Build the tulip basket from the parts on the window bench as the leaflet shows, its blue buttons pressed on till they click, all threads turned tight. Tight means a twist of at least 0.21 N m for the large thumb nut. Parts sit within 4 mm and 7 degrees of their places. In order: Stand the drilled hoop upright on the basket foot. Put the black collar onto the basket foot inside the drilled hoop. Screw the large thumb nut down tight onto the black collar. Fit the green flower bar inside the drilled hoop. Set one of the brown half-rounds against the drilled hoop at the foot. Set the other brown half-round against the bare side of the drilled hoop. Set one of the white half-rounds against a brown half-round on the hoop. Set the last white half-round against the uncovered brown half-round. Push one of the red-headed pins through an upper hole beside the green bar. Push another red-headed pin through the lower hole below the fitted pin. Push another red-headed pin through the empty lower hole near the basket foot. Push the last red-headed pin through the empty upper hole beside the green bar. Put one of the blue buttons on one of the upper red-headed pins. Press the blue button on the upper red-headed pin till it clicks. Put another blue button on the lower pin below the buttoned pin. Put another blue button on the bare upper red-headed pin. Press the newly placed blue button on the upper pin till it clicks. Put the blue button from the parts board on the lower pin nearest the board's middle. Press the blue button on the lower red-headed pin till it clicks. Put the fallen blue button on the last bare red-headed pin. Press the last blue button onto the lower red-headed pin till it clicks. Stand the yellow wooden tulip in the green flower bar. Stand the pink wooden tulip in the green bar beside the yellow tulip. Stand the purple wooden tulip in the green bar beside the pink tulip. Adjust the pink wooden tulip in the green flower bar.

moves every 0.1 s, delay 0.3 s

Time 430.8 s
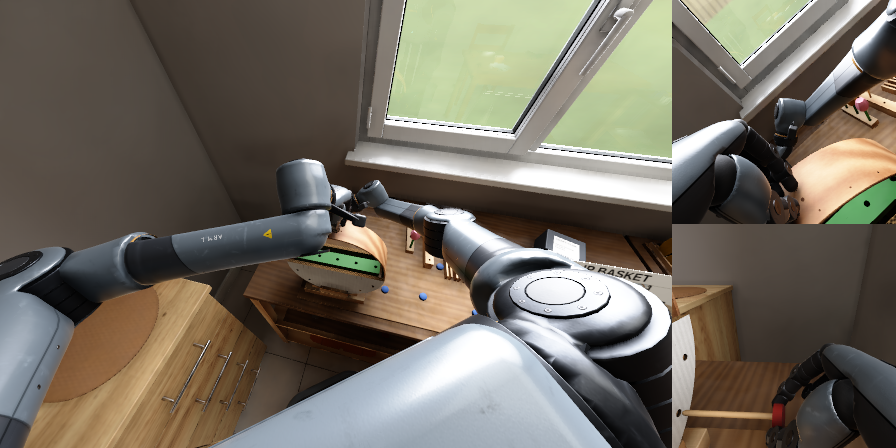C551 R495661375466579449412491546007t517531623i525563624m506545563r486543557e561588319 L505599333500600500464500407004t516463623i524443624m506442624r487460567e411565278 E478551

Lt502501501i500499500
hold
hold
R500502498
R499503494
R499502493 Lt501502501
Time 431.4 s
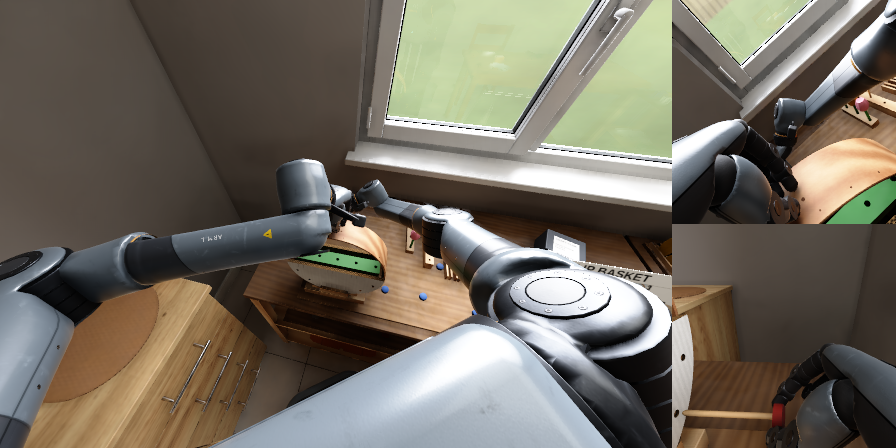C551 R495661375466579449412491546007t517531623i525563624m506545563r486543557e560588319 L505599333500600500464500407005t517464623i524442624m506442624r487460567e411565278 E478551

R499501493e512497500
Re508497500
hold
hold
R500501501
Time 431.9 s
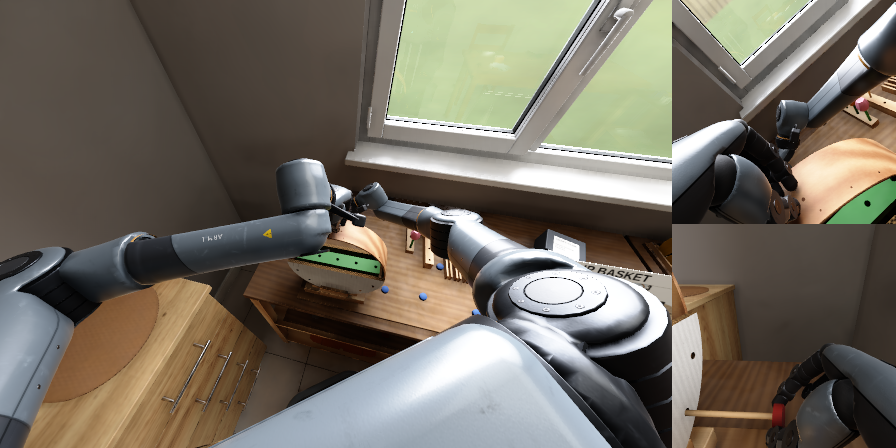C551 R494662371466579449412491546007t517531623i525563624m506545563r486543557e565588318 L505599333500600500464500407005t517464624i524442624m506442624r487460567e411565278 E478551

hold
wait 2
R500500497499500500500
R499500494
hold
R500500500
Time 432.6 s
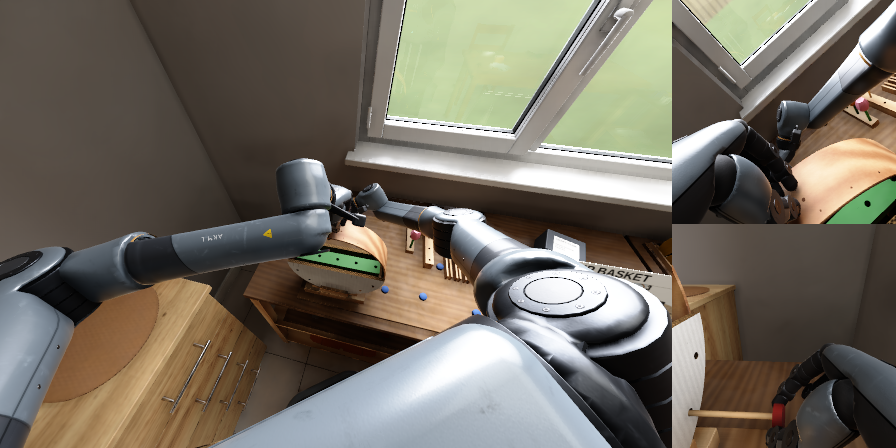C551 R494662371466579449412491546007t517531623i525563624m506545563r486543557e566588318 L505599333500600500464500407005t517464624i524442624m506442624r487460567e411565278 E478551

hold
hold
hold
R498501494
R496502486 Lt502503500
R496502480
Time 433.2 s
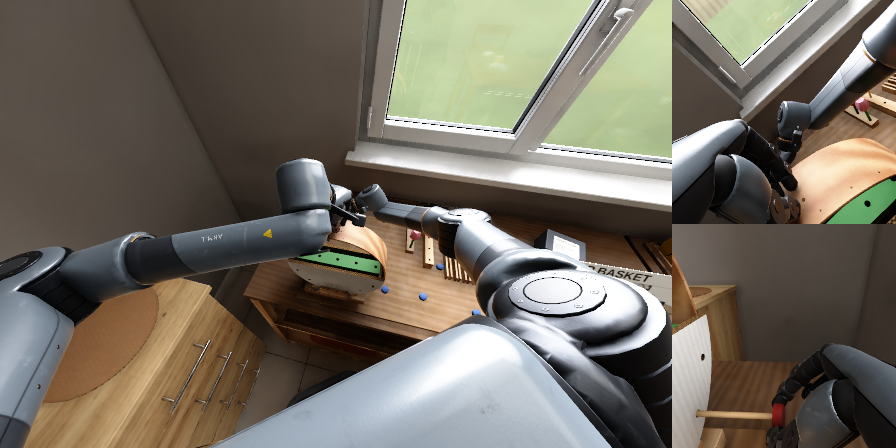C551 R494661370466579449412491546007t517531623i525563624m506545563r486543557e568588318 L505599333500600500464500407005t517464624i524442624m506442624r487460567e411565278 E478551

R495501478
R495500478
R495500480 Lt501502501
R496501484
R498501490 Li500500501
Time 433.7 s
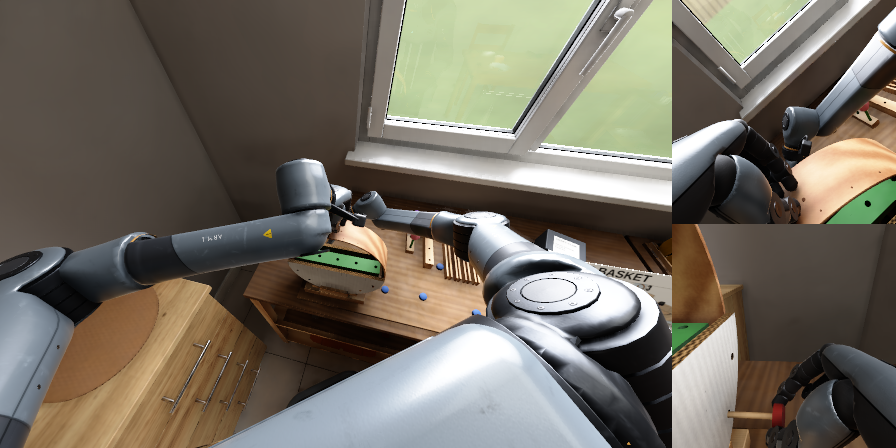C551 R491662359466579449412491546007t517531623i525563624m506545563r486543557e577587314 L505599333500600500464500407006t517465623i524442624m506442624r487460567e411565278 E478551

R499500496
Lt501501502
hold
hold
hold
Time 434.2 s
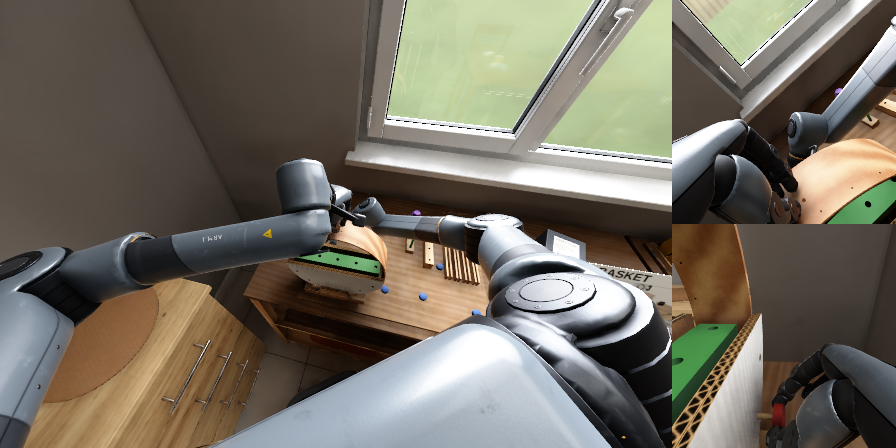C551 R490662354466579449412491546007t516531623i525563624m506545563r486543557e580587313 L505599333500600501464501407005t517465624i524443625m506442624r487460567e411565278 E478551

Lt501502500
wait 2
R500501498
R499501496 Li500499499
R499501495
R500501496
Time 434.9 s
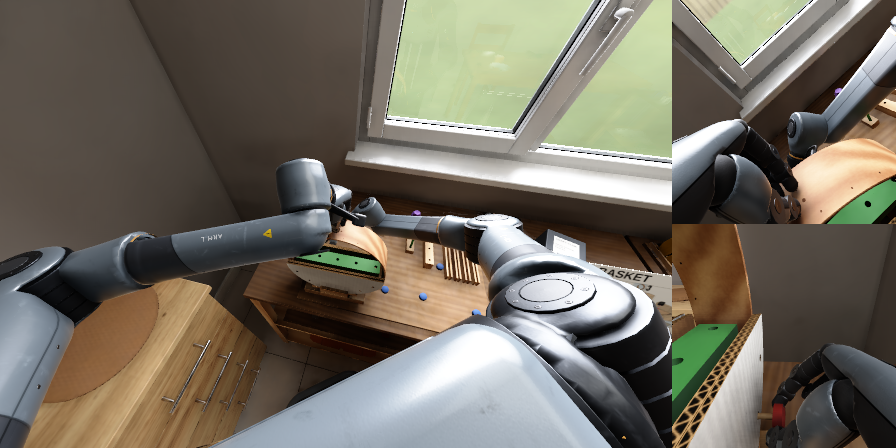C551 R490662353466579449412491546007t516531623i525563624m506545563r486543557e580587313 L505599333500600500464500407005t517464624i524443625m506442624r487460567e411565278 E478551

R500501498
hold
Lt501502500
hold
hold
hold
